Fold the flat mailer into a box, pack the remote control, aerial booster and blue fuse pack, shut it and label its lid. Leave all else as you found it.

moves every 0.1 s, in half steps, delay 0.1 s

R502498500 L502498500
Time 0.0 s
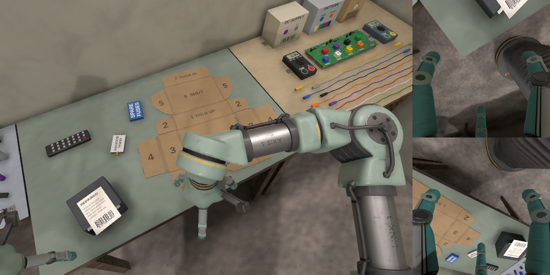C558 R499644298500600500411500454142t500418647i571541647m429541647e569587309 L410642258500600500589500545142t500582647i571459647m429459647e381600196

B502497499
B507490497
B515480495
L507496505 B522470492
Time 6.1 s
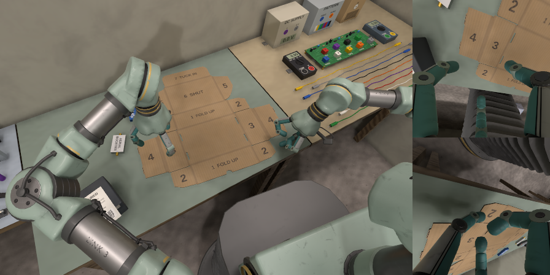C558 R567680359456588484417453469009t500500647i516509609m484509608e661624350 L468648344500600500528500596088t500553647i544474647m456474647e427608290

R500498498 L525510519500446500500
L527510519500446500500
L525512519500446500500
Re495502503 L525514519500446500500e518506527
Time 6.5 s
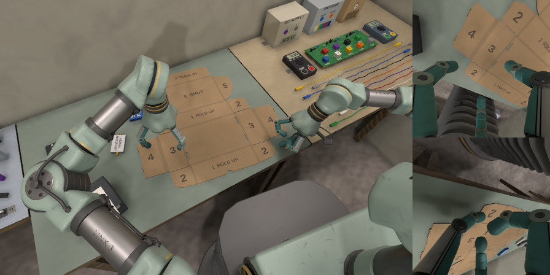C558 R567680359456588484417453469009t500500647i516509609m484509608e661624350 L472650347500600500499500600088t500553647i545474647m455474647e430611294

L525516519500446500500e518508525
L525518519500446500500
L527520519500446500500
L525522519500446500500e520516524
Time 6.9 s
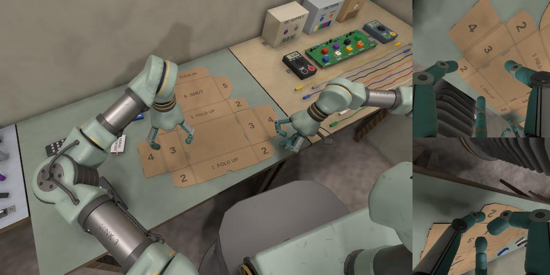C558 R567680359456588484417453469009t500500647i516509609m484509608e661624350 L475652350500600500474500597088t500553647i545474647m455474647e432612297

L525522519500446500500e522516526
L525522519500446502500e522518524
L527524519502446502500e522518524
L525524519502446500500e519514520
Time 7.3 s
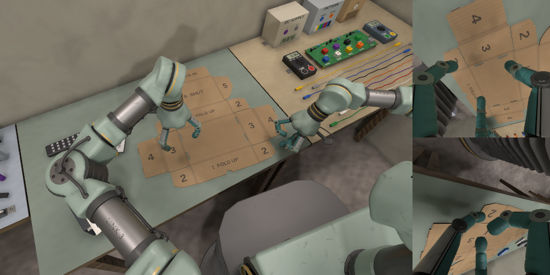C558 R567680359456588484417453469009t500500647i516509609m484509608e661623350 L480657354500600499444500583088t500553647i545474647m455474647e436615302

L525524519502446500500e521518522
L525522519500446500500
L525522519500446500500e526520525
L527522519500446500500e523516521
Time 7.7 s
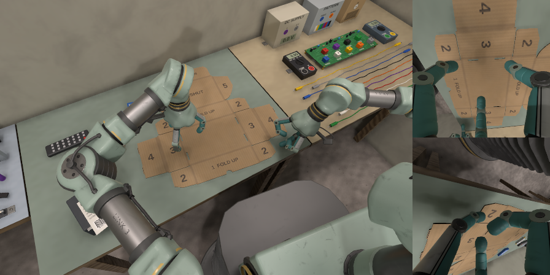C558 R567680359456588484417453469009t500500647i516509609m484509608e661624350 L484661357500600500423500563088t500553647i545474647m455474647e439618305

L525524519500446500500
L524524517500446500500
L524524517500446500500e525516521
L522522518502446500500e525514521
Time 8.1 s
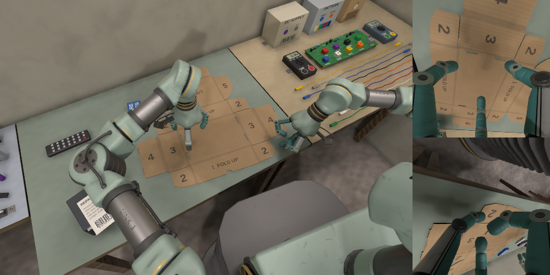C558 R567680359456588484417453469009t500500647i516509609m484509608e661624350 L487664360500600500409500541088t500553647i545474647m455474647e442620308

L522522518502450500500e522514518
L520518514502456500500e520510516
L517514511500466500500e518504515
L510508506500476500500
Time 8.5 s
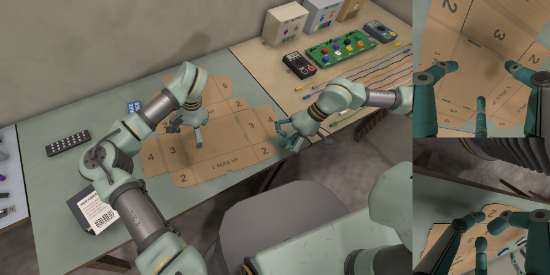C558 R567680359456588484417453469009t500500647i516509609m484509608e661624350 L491668363500600500401500516088t500553647i545474647m455474647e445622310

hold
hold
L500498498
hold
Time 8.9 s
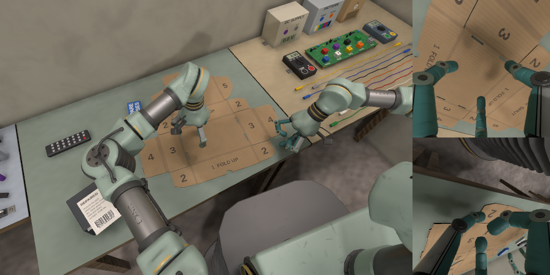C558 R567680359456588484417453469009t500500647i516509609m484509608e661624350 L492669364500600500400500508088t500553647i545474647m455474647e446622311

hold
hold
hold
R499496496 L499494496
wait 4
L497514497
L495534497
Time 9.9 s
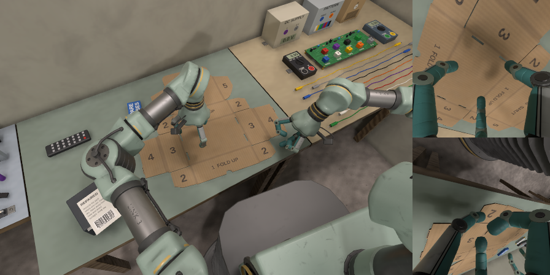C558 R567680359456588484417453469009t500500647i516509609m484509608e661624350 L491669364500600500400500508088t500553647i545474647m455474647e446622311

L495556497
L498568498
L498570498
L500562498
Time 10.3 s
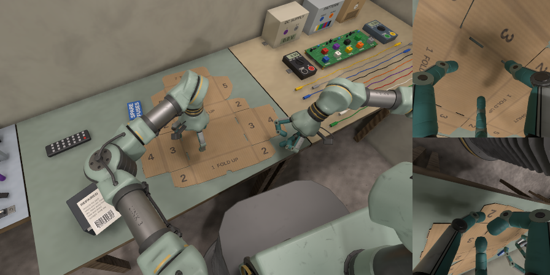C558 R567680359456588484417453469009t500500647i516509609m484509608e661624350 L491678364500600500400500508088t500553647i545474647m455474647e446628310

L500552498502500500500
L499540496
L500524498
L499516496
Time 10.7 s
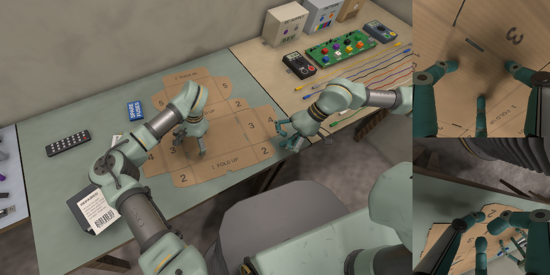C558 R567680359456588484417453469009t500500647i516509609m484509608e661624350 L491684364500600500400500508088t500553647i545474646m455474646e446632309

R498498498 Lt500500499m499500500
hold
hold
R494510499 L497516497t500499500m499499501
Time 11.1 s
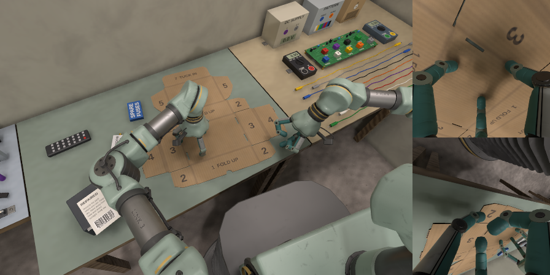C558 R567680359456588484417453469009t500500647i516509609m484509608e661624350 L491684364501600500400501508089t500553646i545474646m455474646e446633309

R489520498
R487532497e489514507 Lm498499501
R487534495e489514507 Li500499502
R482524492e484510510
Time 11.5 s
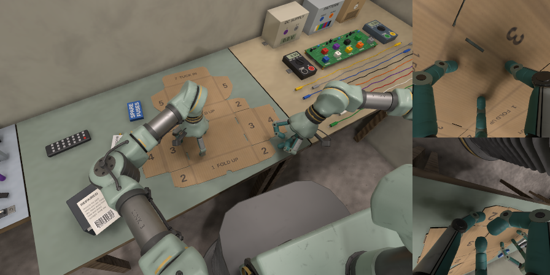C558 R566684358456588484417453469009t500500647i516509609m484509608e659626351 L491684364501600500400501508088t500553646i546474646m455474646e446633309

R477514491e482508512
R477504491 L499518496t500499501
hold
R487496495500500500500 Lm497499501
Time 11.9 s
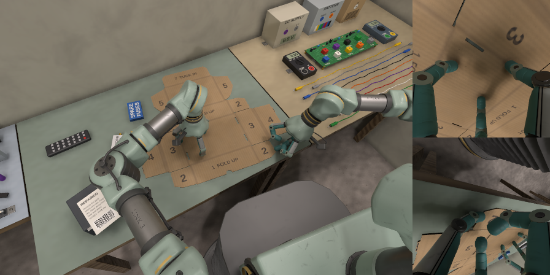C558 R564685358456588484417453470010t500499647i516509609m484509608e658626352 L491684364501600500400501508088t500553647i545475646m455475646e447633309

R487494495 Lt500498500
R487492495t500502499 Lm497498501
R489488494
R489486494t500505497 Li500498502
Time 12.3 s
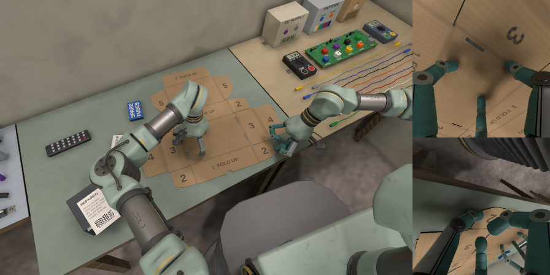C558 R563684357456589484417454470012t500495649i516509609m484509608e657626353 L491684364501600500400501508088t500553647i546474646m456474647e446633309

R489482494t500507497 Lt500498500m496498501
R489478494t500508496
R489474494 Li500498501m496498501
R486472493t500511495
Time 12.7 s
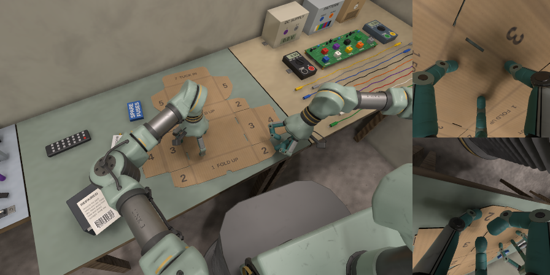C558 R562682357457589484417454470013t500493650i516509609m484509608e656625353 L491684364501600500400501508088t500552647i546474647m456474647e446633309

R482470494t500512494 Lm495497501
R478470493t500513493 Li500497501
R475470491t500514493
R474474492t500515492 Lm495497500
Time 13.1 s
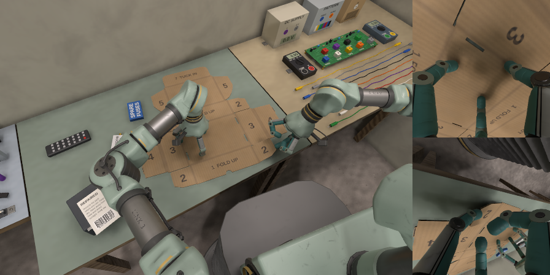C558 R561677357457589484416454470012t500496648i516509609m484509608e655623354 L491684364501600500400501508087t500552647i546475647m455474647e446633309

R475480491t500514492
R478488493 Li500495501
Rt500506496 Lt500500499
Rt500503498 Lm496497500
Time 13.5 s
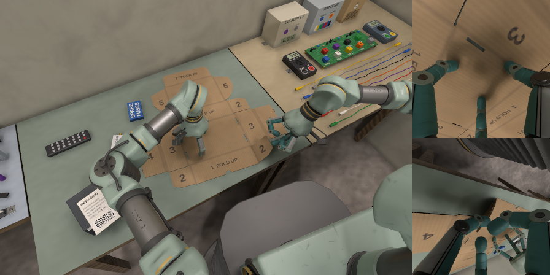C558 R559674356456588484417453469017t500512638i516509609m484509608e654622356 L491684364501600500400501509088t500551647i545475647m454473647e446632309

Rt500499501 Li500495501
Rt500497503 Lt500501500
Rt500495505 Lm498499501
R502500500t500493506 Lt500501501
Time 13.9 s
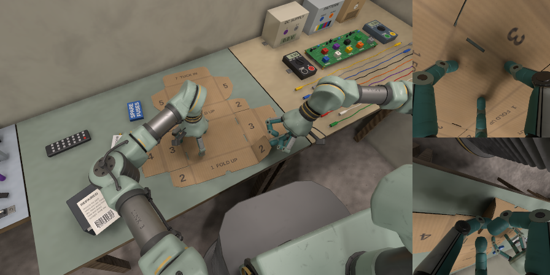C558 R558674356456588484417453469018t500514637i516509609m484509608e654622355 L491684364501600500400501508089t500552646i545475646m453473646e446633309

R511498502t500491507
R519500504500502500500t500489507 Li500494501
R526502505t500487508
R526508507t500490506 Lm499499500
